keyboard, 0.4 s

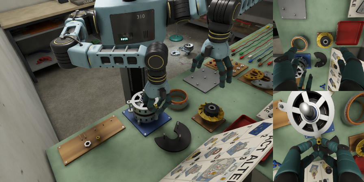R 36 486 463, 0 100 0, 94 0 35, 7, tips 18 -11 131, 19 13 131, -19 5 128, -19 -6 128. L 233 391 524, 0 100 0, 59 0 -81, 110, tips 19 63 131, 19 -63 131, -19 -63 131, -19 63 132. Base. Camera 611, -6 65 76, 100 9 0

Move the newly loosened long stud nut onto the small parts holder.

R> d8 r1 w5 q30 x7 thumb 0 8 -6 index 0 -12 -13 middle 0 -11 -11 ring 0 10 -10 L> x1
